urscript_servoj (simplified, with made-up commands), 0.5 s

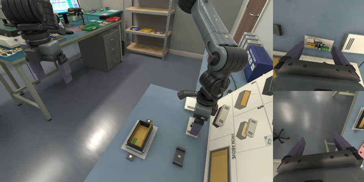R joints 30 -13 -36 80 20 -112 19, 503 48 230, 0 0 -100, 0 100 0, 94. L joints 44 53 -63 42 -62 -8 145, 444 583 31, 0 -1 -100, -96 27 -1, 94. Torso joints 627. Base. Camera 849 402 493, -77 -14 -62, -18 98 1
right: servoj([0.5168, -0.2301, -0.6343, 1.3922, 0.3567, -1.9617, 0.3267])
right: rq_move(0)
left: servoj([0.7637, 0.9202, -1.1079, 0.7282, -1.0821, -0.1320, 2.5256])
left: rq_move(0)
set_torso([0.627])
set_base([0.000, 0.000, 0.0000])

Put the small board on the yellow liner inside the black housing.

left: servoj([0.7667, 0.8762, -1.1213, 0.6481, -1.0560, -0.1163, 2.4886])
